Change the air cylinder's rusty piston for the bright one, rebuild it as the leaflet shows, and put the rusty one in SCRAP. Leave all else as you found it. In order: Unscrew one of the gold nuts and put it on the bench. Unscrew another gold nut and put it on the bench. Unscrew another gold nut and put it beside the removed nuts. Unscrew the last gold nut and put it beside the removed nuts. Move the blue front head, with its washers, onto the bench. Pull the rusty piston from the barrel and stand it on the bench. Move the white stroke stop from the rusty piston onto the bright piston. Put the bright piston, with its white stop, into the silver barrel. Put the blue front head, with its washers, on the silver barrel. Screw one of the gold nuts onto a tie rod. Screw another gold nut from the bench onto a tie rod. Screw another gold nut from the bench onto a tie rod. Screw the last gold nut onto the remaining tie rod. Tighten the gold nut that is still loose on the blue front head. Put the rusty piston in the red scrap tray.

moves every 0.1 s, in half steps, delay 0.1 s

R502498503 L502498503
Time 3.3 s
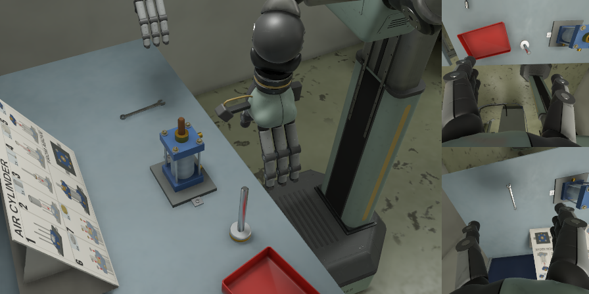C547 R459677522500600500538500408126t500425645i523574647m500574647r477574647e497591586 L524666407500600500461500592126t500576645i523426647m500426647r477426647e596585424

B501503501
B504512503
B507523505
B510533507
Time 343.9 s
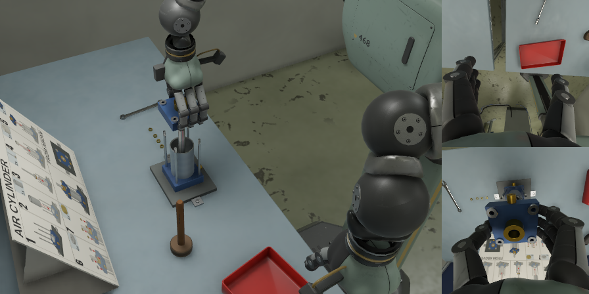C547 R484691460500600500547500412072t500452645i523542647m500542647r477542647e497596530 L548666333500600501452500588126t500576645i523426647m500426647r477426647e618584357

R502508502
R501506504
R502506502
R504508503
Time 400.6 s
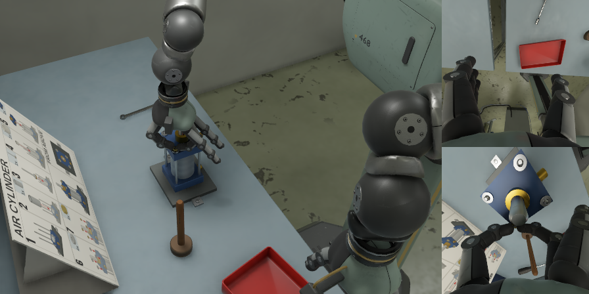C547 R480711449500600500597500476004t500488629i523597634m500510631r477596635e492609517 L548666333500600501452500588126t500576645i523426647m500426647r477426647e618584357

R501500504500596500500t500507496m500489494r500494504e494520501
R501500504500598500500i500501499r500494504
R502500502500590500500t500508495i500501499m500488493r500493504
R502500502500556500500i500501500m500487493r500493504
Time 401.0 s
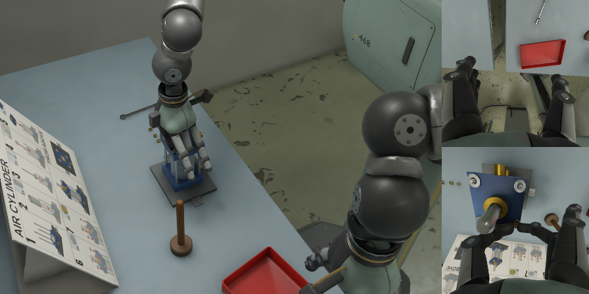C547 R480711450500600500556500417004t500488629i523589640m500510631r477589639e490614519 L548666333500600501452500588126t500576645i523426647m500426647r477426647e618584357

hold
Ri500501499m500487492r500494503
Ri500498501
Rt500506496m500490494
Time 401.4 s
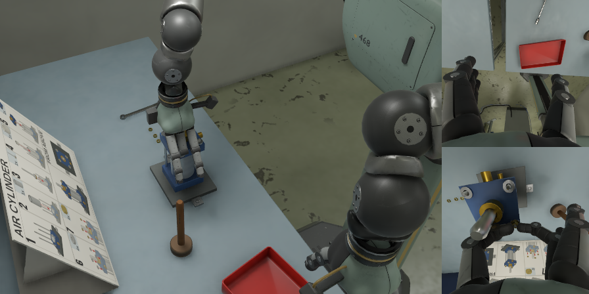C547 R480711450499600500542500409004t500488629i523589639m500510631r477582643e490616519 L548666333500600501452500588126t500576645i523426647m500426647r477426647e618584357

R501500504500498500500t500502499i500500501m500496499r500501499
R501500504500488500500t500499500i500501499m500501500r500503498
R501500504500452500500
R501500504500412500500t500498500i500501499m500501500e506482491
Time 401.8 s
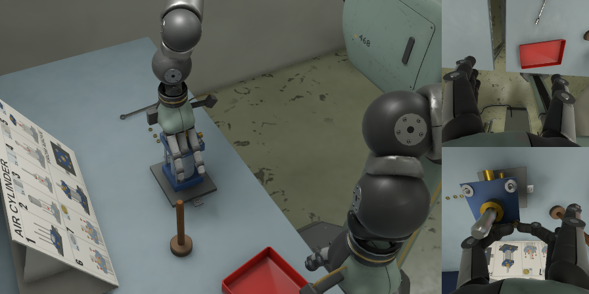C547 R480711450500600500550500414004t500488629i523588641m500510631r477582643e490616519 L548666333500600501452500588126t500576645i523426647m500426647r477426647e618584357

R502500502500394500500t500498500i500505497m500501500r500501500
R502500502500392500500t500498500i500505497m500501500
R502500502498392500500t500499500m500501500e510474490
R500498502498390500500
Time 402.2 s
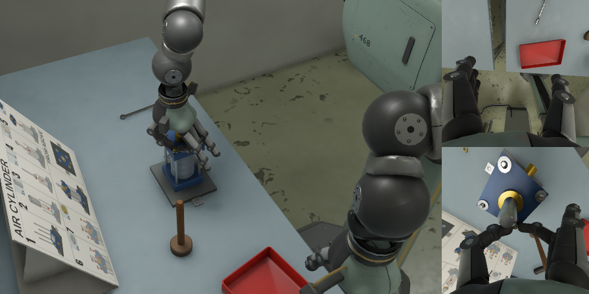C547 R480712450500600500597500475008t500486629i523589640m500512631r477584642e491612517 L548666333500600501452500588126t500576645i523426647m500426647r477426647e618584357

R501498504500392502500i500500499
R504498503500400502500
R502498502500438500500i500500499
Ri500506496r500507496
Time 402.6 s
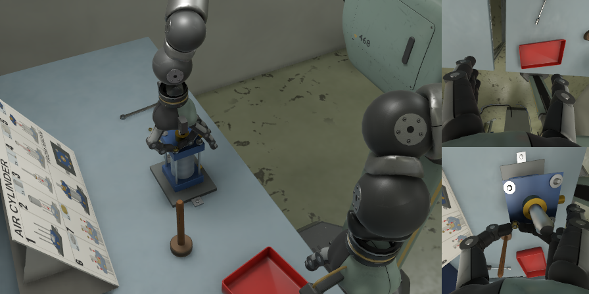C547 R480712450500600500587500548009t500486629i523589639m500512631r477584642e494606516 L548666333500600501452500588126t500576645i523426647m500426647r477426647e618584357

Ri500508495r500512492
Ri500509493r500513491
Rt500502499i500508493m500497499r500513490
Rt500505499m500494499r500509493
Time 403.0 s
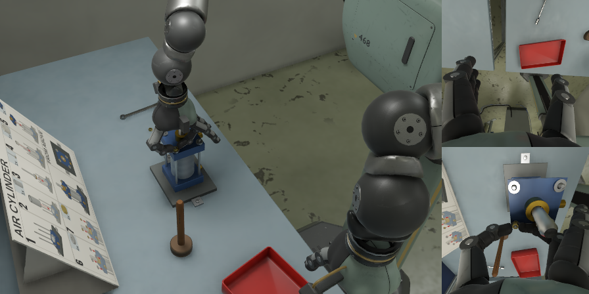C547 R480712450500600500586500552009t500486629i523597634m500512631r477595635e494606515 L548666333500600501452500588126t500576645i523426647m500426647r477426647e618584357

Rt500505500
Rt500499500m500499499
Rt500502498i500499501m500494496r500499501
Ri500497503r500495504
R502500502500506500500t500503498i500496504r500494505
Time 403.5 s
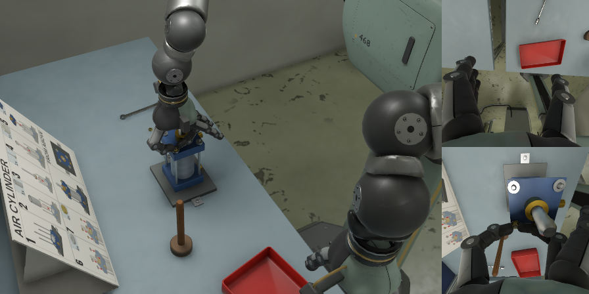C547 R480712450500600500586500552005t500487629i523602629m500511631r477602629e494606516 L548666333500600501452500588126t500576645i523426647m500426647r477426647e618584357

R502500502500546500500t500504498i500494505m500493497r500494505
R500500502500588500500i500494505m500493496r500494505e491520504
R500498502500604500500t500505497i500495504m500492496r500493505
R500498502500610500500i500495503m500491495
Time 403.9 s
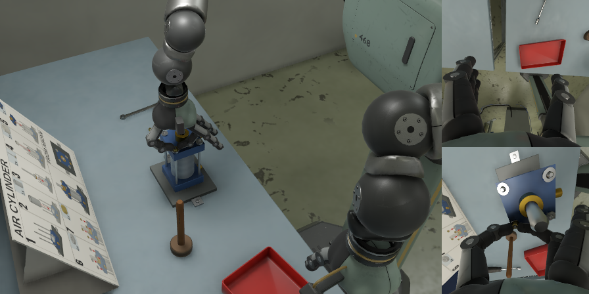C547 R480712450500600500598500520005t500488629i523596635m500511631r477595635e493608516 L548666333500600501452500588126t500576645i523426647m500426647r477426647e618584357

R502500502500610500500e491526504
R502500502500610500500t500506496i500496503m500489494r500495503
R500500502500610500500i500493504r500495503
R500500502498602500500t500507496m500488493r500494503e495518505
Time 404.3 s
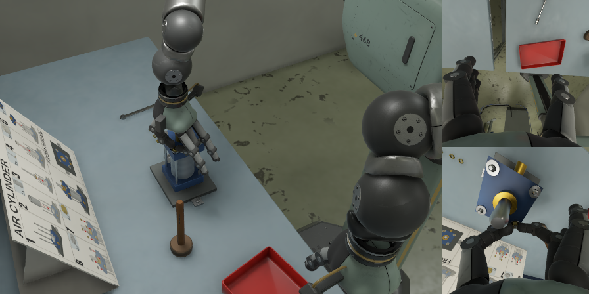C547 R480712450500600500580500440005t500488629i523591638m500511631r477589639e491613518 L548666333500600501452500588126t500576645i523426647m500426647r477426647e618584357

R502500502500562500500i500496503m500487492r500495503
R502498502500520500500i500495503r500494503
Ri500496502r500494503
Ri500500499r500496502
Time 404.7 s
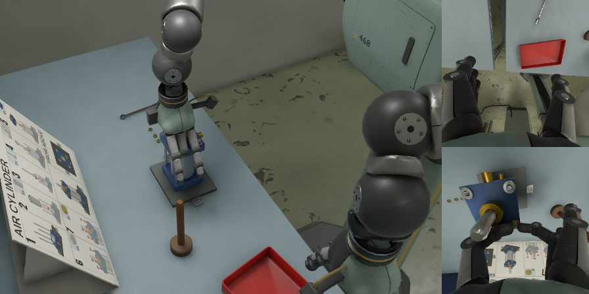C547 R480712450500600500543500410005t500488629i523585642m500511631r477583643e490615519 L548666333500600501452500588126t500576645i523426647m500426647r477426647e618585357

Rt500506497i500501499m500490495
Rt500502499i500501500m500496498r500501499
R502500502500490500500t500499500m500501500r500502499
R502500502500456500500
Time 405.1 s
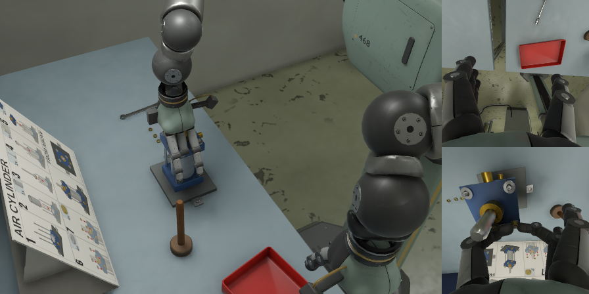C547 R480712450500600500543500410005t500488629i523584643m500511631r477579645e490615519 L548666333500600501452500588126t500576645i523426647m500426647r477426647e618585357

R502500502500420500500t500499500
R501498504500404500500t500499500m500501500
R502498502498402500500e508478491
R502498502498402500500i500503498r500504498
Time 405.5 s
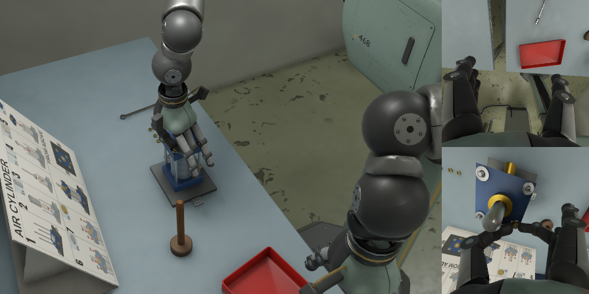C547 R480712450500600500582500443007t500487629i523583643m500512631r477581644e491613518 L548666333500600501452500588126t500576645i523426647m500426647r477426647e618585357

R502498502500402502500i500510494r500512493
R501500504500402502500i500511493r500514492
R502498502500408500500i500510493r500513491
R502498502500444500500r500510492
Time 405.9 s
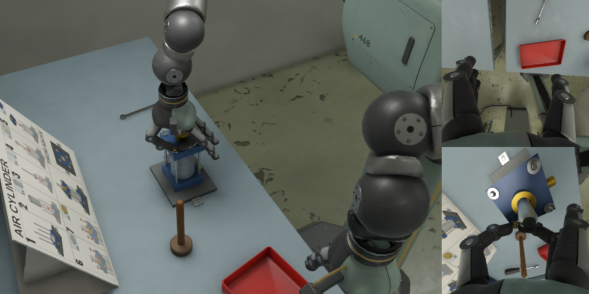C547 R480712450500600500599500514008t500486629i523591639m500512631r477591638e493608517 L548666333500600501452500588126t500576645i523426647m500426647r477426647e618585357

R500498502498482500500i500504497r500507494
Ri500504497r500505496
R501500504500500500500i500504497
Rt500502500i500506494m500498500r500501499
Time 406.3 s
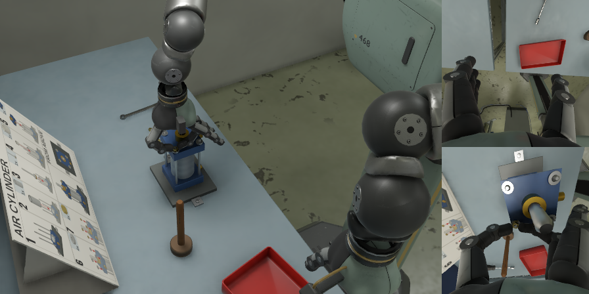C547 R480712450500600500592500538008t500486629i523596635m500512631r477601630e493607517 L548666333500600501452500588126t500576645i523426647m500426647r477426647e618585357

Rt500505500m500495500
R502498502m500495500
Rt500499500m500499499
Rt500502498i500503497m500494496r500502499
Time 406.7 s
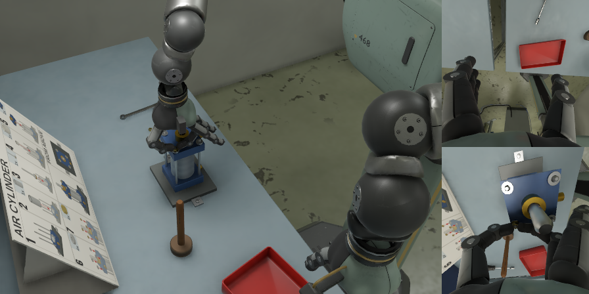C547 R480711450500600500592500538004t500489629i523598633m500511632r477600631e493607516 L548666333500600501452500588126t500576645i523426647m500426647r477426647e618585357

Ri500501499r500499500
R502500502500508500500t500503498i500501500r500498501
R502500502500542500500i500501500m500494497r500495504e498504498
R500500502500580500500t500504497i500499500m500493496r500495504
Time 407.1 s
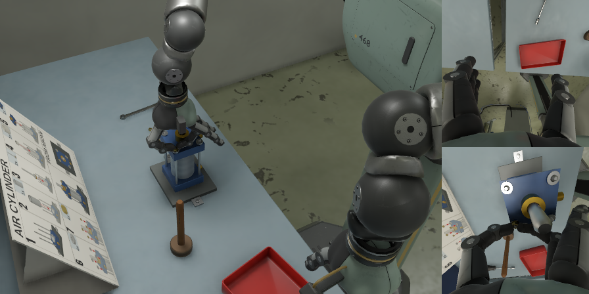C547 R480712450500600500593500536004t500488629i523597634m500510631r477599632e493607516 L548666333500600501452500588126t500576645i523426647m500426647r477426647e618585357

R502500502500596500500t500505497i500498502m500492496r500494504
R502500502500598500500i500497502m500491495r500493505
R502500502500598500500i500499501r500493504
R502500502500600500500t500506496i500498501m500490494r500494504e494520501
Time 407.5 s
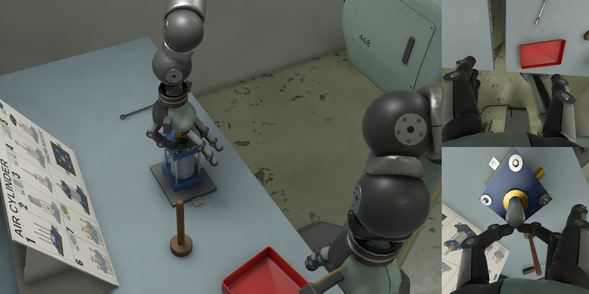C547 R480712450500600500596500470004t500488629i523594636m500510631r477592637e491611518 L548666333500600501452500588126t500576645i523426647m500426647r477426647e618584357

R502500502500600500500i500496503m500489494r500494504
R502500502500592500500t500507496i500496503r500495503
R502500502500558500500i500495503m500488493r500494503
Ri500498501
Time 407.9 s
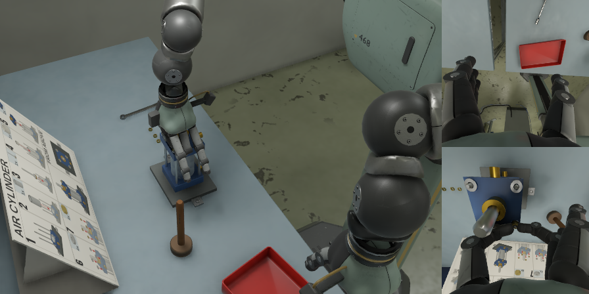C547 R480712450499600500550500413004t500488629i523591638m500510631r477585642e490616519 L548666333500600501452500588126t500576645i523426647m500426647r477426647e618584357

R501500504498502500500t500508495i500499501r500495502
Ri500496502
R502500502500500500500
Ri500498501
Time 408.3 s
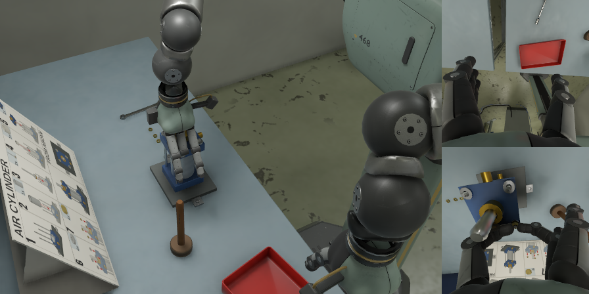C547 R480712450500600499543500410004t500488629i523588640m500510631r477579644e490616520 L548666333500600501452500588126t500576645i523426647m500426647r477426647e618584357

Rt500506497i500499501m500491495
R502500502500498500500t500502499i500501500m500497499
R501500504500488500500t500499500m500501500
R501500504500450500500e504488491
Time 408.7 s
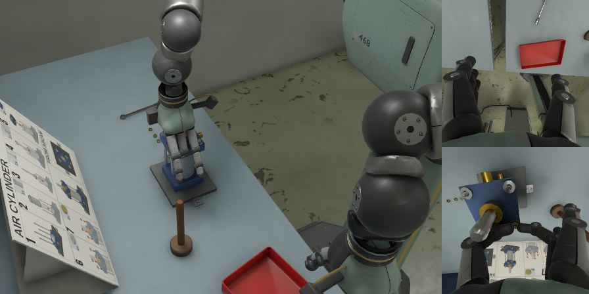C547 R480712450500600500544500410004t500488629i523586642m500510631r477579644e490616519 L548666333500600501452500588126t500576645i523426647m500426647r477426647e618584357

R501500504500412500500t500498500m500501500
R502498502500394500500t500499500m500501500
R502498502500392500500e509478487
R502500502500390500500
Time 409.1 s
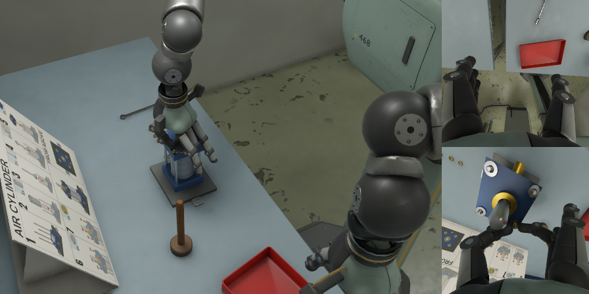C547 R480712450500600500590500456007t500487629i523586642m500512631r477579644e491613518 L548666333500600501452500588126t500576645i523426647m500426647r477426647e618584357

R500498502498390502500i500505496r500509495
R502498502498392500500i500510493r500515492e510476490
R502498502500398500500i500511492r500516491
R502498502500438500500i500508494
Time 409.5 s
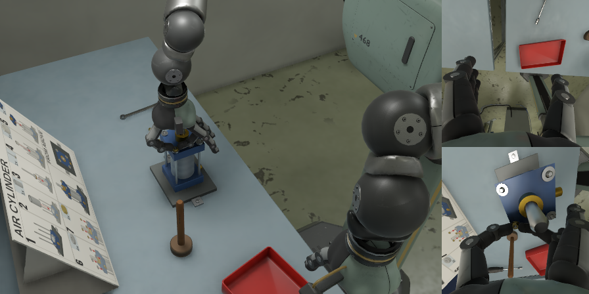C547 R480712450500600500593500536007t500487629i523592638m500512631r477589639e493607516 L548666333500600501452500588126t500576645i523426647m500426647r477426647e618584357

Ri500505496r500505496
Ri500504496r500505496
Ri500503497
Rt500501500i500505496m500498500r500506495
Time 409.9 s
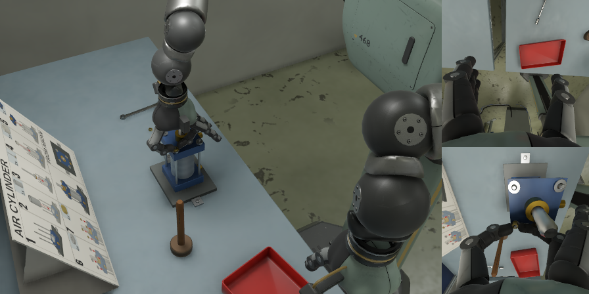C547 R480712450500600500585500552007t500487629i523598632m500512631r477598633e494606516 L548666333500600501452500588126t500576645i523426647m500426647r477426647e618584357

Rt500505500i500504497m500495500
Rm500495500
Rt500501499m500498498r500501499
Rt500502498i500498502m500494496r500497502
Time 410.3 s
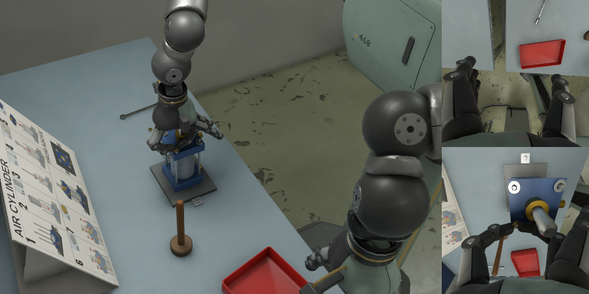C547 R480711450500600500585500552005t500488630i523603629m500511632r477602629e494606516 L548666333500600501452500588126t500576645i523426647m500426647r477426647e618584357

Rt500502497i500496503r500495504
R502500502500506500500t500504498i500495504m500493497
R502500502500546500500t500505497i500495504m500492496r500496503
R502500502500588500500i500494505r500495504
R502500502500606500500t500506497i500494505m500491496r500495504e491522504
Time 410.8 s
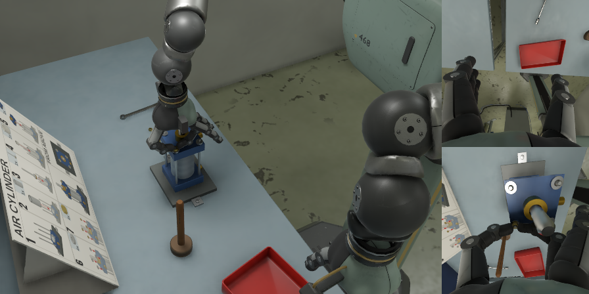C547 R480712450500600500592500539005t500488629i523598633m500511631r477597633e493607516 L548666333500600501452500588126t500576645i523426647m500426647r477426647e618584357

R502500502500608500500i500494505m500490495r500495504
R502500502500608500500t500507496i500496502m500489494r500493504
R502500502500610500500i500499501r500493504
R502500502500610500500t500508495m500488493r500493504e494522501
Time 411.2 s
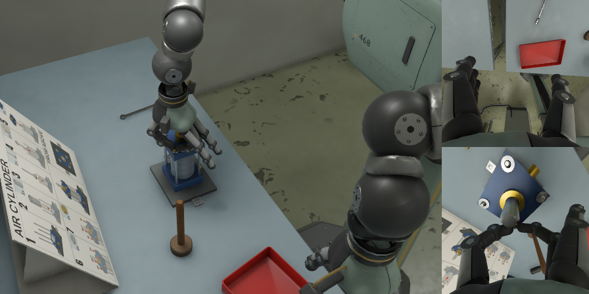C547 R480712450500600500591500459005t500488629i523591638m500511631r477591638e491612518 L548666333500600501452500588126t500576645i523426647m500426647r477426647e618584357

R502500502500604500500i500501499m500487493r500495503
R502500502500566500500r500495503
Ri500499500r500494503
hold
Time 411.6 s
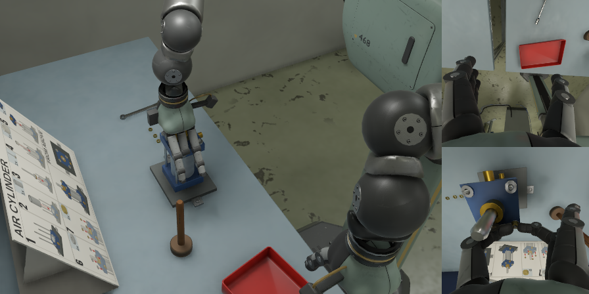C547 R480712450500600500544500410005t500488629i523588641m500511631r477584642e490616519 L548666333500600501452500588126t500576645i523426647m500426647r477426647e618584357

Rr500496502
Rt500506496i500503498m500490495r500498501
R501500504500498500500t500502499i500502499m500496499r500501500
R501500504500490500500t500499500i500501499m500501500r500502499
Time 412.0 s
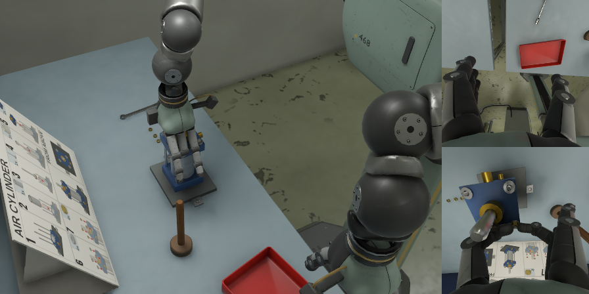C547 R480712450500600500544500410005t500488629i523584643m500511631r477579645e490616519 L548666333500600501452500588126t500576645i523426647m500426647r477426647e618584357

R502500502500456500500
R502500502500422500500t500498500m500501500e506484493
R500500502498408500500m500501500
R500498502498404502500i500503498r500503498
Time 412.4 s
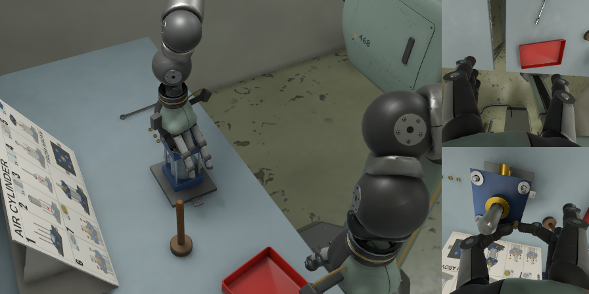C547 R480712450500600500576500434007t500486629i523585642m500512631r477581644e490614518 L548666333500600501452500588126t500576645i523426647m500426647r477426647e618585357

R502498502500404502500e508478489
R502498502500404500500i500502499
R502498502500404500500r500501500
R502498502500412500500i500502499r500503499
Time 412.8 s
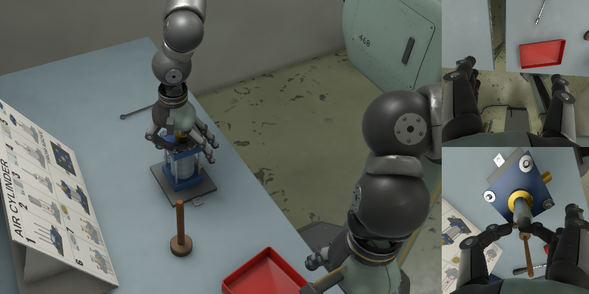C547 R480712450500600500600500503008t500486629i523588641m500512631r477583642e492610517 L548666333500600501452500588126t500576645i523426647m500426647r477426647e618584357

R502500502500446500500i500504497r500506497
Rt500501500i500509494r500511493
R501498504i500510492r500512492
Ri500509493r500511492
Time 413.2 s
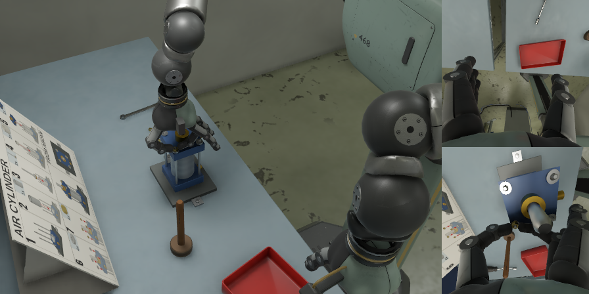C547 R480712450500600500594500535008t500486629i523594637m500512631r477591638e493608516 L548666333500600501452500588126t500576645i523426647m500426647r477426647e618585357

Rt500502500i500507494m500498500r500509493
Rt500505500m500494500
hold
Rt500501499m500498498
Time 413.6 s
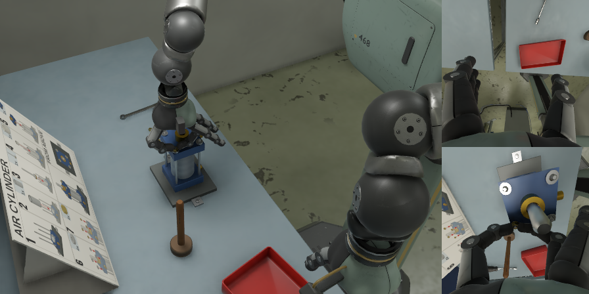C547 R480712450500600500594500535004t500488629i523602630m500510632r477602630e493608516 L548666333500600501452500588126t500576645i523426647m500426647r477426647e618585357

Rt500502497i500498502m500494495r500497502
Ri500495505r500495504
R502500502500506500500t500504498i500494505m500494497r500494505
R502500502500540500500i500496503m500493497r500495504e498506498
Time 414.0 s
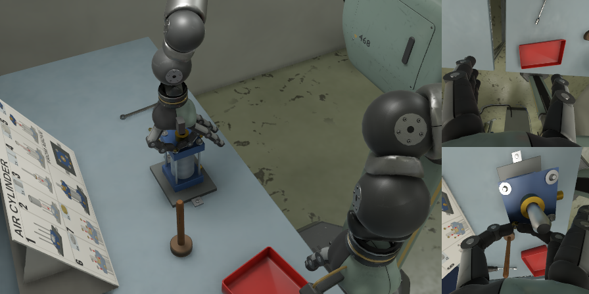C547 R480712450500600500594500534004t500488629i523600632m500510630r477599632e493608516 L548666333500600501452500588126t500576645i523426647m500426647r477426647e618585357

R500500502500578500500t500505498i500498501r500494504
R502500502500594500500i500500499m500491496r500493505
R502500502500598500500t500506497i500501499r500494504
R502500502500596500500t500506496i500501499m500490494r500494504e493518503
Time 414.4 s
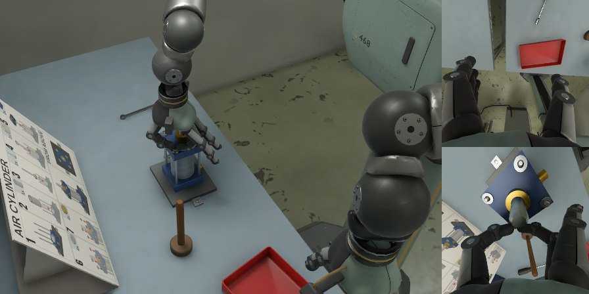C547 R480712450500600500597500478004t500488629i523591638m500510631r477591638e492610517 L548666333500600501452500588126t500576645i523426647m500426647r477426647e618585357

R500500502500598500500t500507496m500489494r500494504
R500500502500598500500i500501499m500488493r500494504
R500500502500590500500
R499500504500554500500t500508495i500502499m500487493r500496502
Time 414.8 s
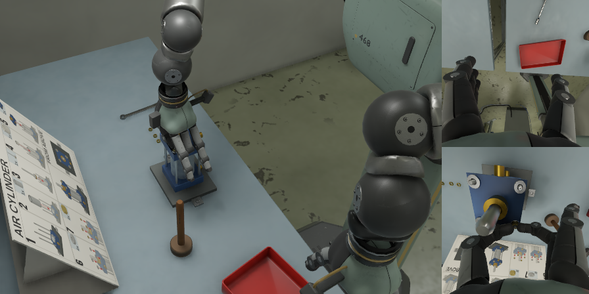C547 R480712450500600500557500418004t500488629i523588641m500510631r477585642e490615519 L548666333500600501452500588126t500576645i523426647m500426647r477426647e618584357

hold
R501500504500504500500
Ri500501499r500498501
hold
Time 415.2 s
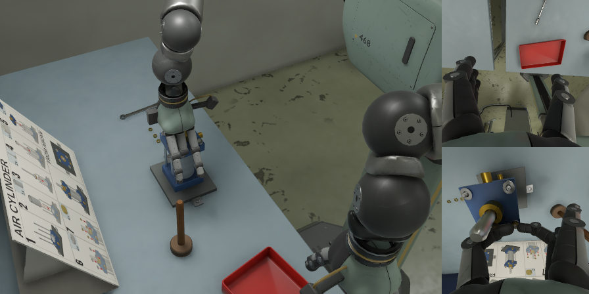C547 R480712450500600500542500409004t500488629i523589640m500510631r477581644e490617519 L548666333500600501452500588126t500576645i523426647m500426647r477426647e618584357

Rt500506496m500490494r500498501
R501500504500496500500t500502499m500496499r500500499
R501500504500488500500t500499500m500500501r500501499
R501500504498458500500m500501500e503490495
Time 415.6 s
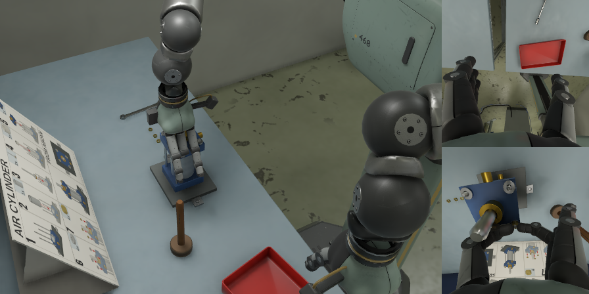C547 R480712450500600500544500410004t500488629i523585643m500510631r477580644e490617519 L548666333500600501452500588126t500576645i523426647m500426647r477426647e618584357

R501500504498426500500t500498500
R502500502500412502500m500502500r500501500
R502500502500410502500
R502498502500412500500m500501500e508478489
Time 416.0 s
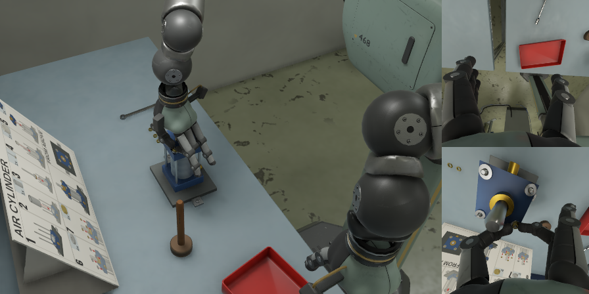C547 R480712450500600500584500446007t500487629i523585643m500512631r477582643e490614519 L548666333500600501452500588126t500576645i523426647m500426647r477426647e618584357

R502498502500416500500
R500498502500448502500i500506496r500502499
R502500502500482500500i500512492r500511493
Ri500510493r500514492
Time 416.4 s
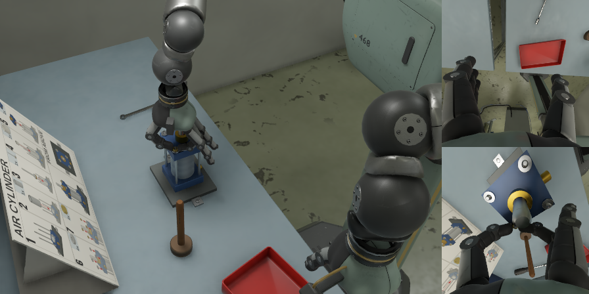C547 R480712450499600500600501492008t500486629i523586642m500512631r477583643e492610517 L548666333500600501452500588126t500576645i523426647m500426647r477426647e618584357

Ri500513490r500513491
Rt500502500i500511491m500498500r500512491
Rt500505500m500494500
hold
